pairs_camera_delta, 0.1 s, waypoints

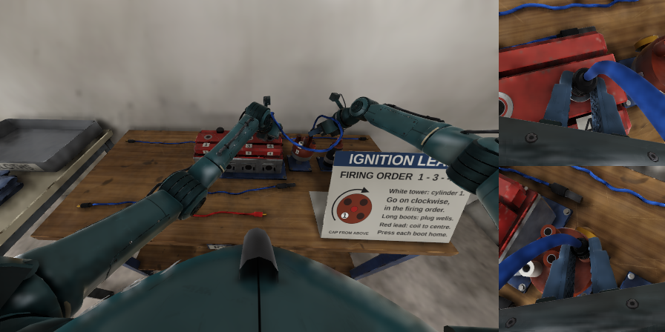R 270 -142 699, -39 15 91, 79 -45 42, 16. L 85 -128 688, 29 11 95, 88 35 -31, 20. Base. Head 2 47. Camera 582, 0 -69 -73

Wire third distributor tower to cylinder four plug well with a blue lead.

R: position x=+1 y=+0 z=+0 rotation rx=+0.1 ry=+0.2 rz=+0.0 grip=+10 | L: position x=+0 y=+1 z=+1 rotation rx=+0.2 ry=-0.3 rz=+0.2 grip=+10 | base forward=+1 left=+1 turn_left=+0.0 | head pan=+0.7 tilt=-0.2
